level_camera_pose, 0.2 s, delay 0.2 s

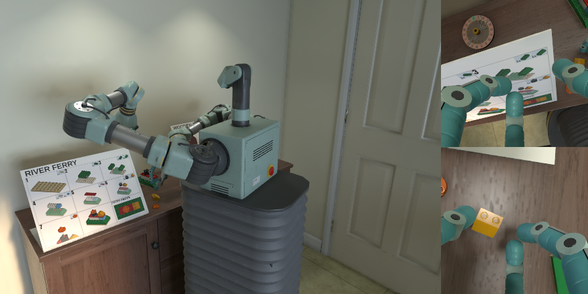R -304 657 1433, -46 88 -15, -31 0 95, 32, tips 0 -49 146, 10 6 147, -10 6 146. L -406 402 1298, -35 87 36, 61 -8 79, 31, tips 0 48 147, 10 -6 146, -9 -5 147. Base. Camera 728, 0 32 95, 100 -1 0
R424664608454588485469500595032t500500500i500500500m500500500 L398600575465587536561492579031t500500500i500500500m500500500 B500500500

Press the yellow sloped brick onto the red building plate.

R424665607454587483466500594032t500499500
